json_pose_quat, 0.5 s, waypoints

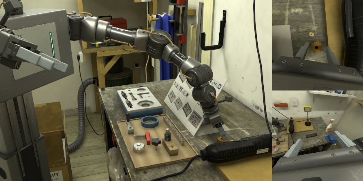R 515 -238 534, 82 37 -43, 53 -78 34, 110. L 702 447 61, 37 21 -91, 50 -86 0, 58. Camera 1018 -656 722, -52 76 -38, 83 55 -4
{"right": {"position": [0.515, -0.238, 0.534], "rotation": [0.010, -0.776, -0.335, -0.535], "gripper": 0.110}, "left": {"position": [0.702, 0.447, 0.061], "rotation": [0.056, -0.942, -0.254, -0.210], "gripper": 0.058}}

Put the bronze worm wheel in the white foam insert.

{"right": {"rotation": [0.010, -0.776, -0.334, -0.535]}, "left": {"position": [0.701, 0.448, 0.030], "rotation": [0.057, -0.942, -0.258, -0.209]}}
